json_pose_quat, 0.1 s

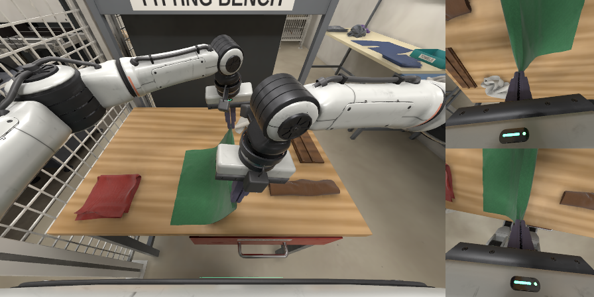R 303 -34 1016, 1 14 -99, 1 -99 -14, 2. L 582 -31 1014, 27 -9 -96, 0 100 -10, 2. Base. Head 0 49. Camera 148 0 1372, 66 0 -75, 0 -100 0
{"right": {"position": [0.303, -0.034, 1.016], "rotation": [0.069, -0.998, -0.004, -0.007], "gripper": 0.002}, "left": {"position": [0.582, -0.031, 1.014], "rotation": [0.134, -0.007, 0.990, -0.048], "gripper": 0.002}, "base": [0.000, 0.000, 0.000], "head": [-0.001, 0.850]}

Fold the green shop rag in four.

{"right": {"position": [0.303, -0.060, 0.998], "rotation": [0.043, -0.999, 0.000, -0.012]}, "left": {"position": [0.582, -0.058, 0.996], "rotation": [0.138, -0.005, 0.990, -0.039]}, "head": [-0.001, 0.849]}
